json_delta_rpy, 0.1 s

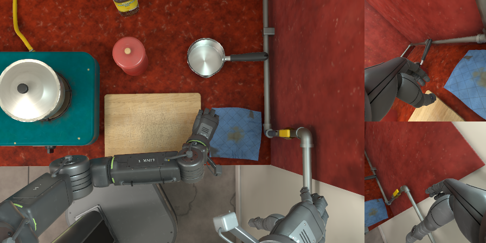R 514 54 1197, 0 0 -100, 100 0 0, 81, tips 13 -10 103, 18 89 104, 3 90 105, -11 90 102, -24 88 86. L 520 219 761, 12 10 -99, -79 -60 -16, 26, tips 12 -20 104, 18 -59 106, 3 -59 105, -10 -59 102, -23 -61 92. Camera 424 236 1700, 3 3 -100, 88 -47 1

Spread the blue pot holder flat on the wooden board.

{"left": {"position": {"x": 4.3, "y": -7.1, "z": -10.0}, "rotation": {"roll": -1.0, "pitch": 1.4, "yaw": 0.9}, "grip": 0.31}}
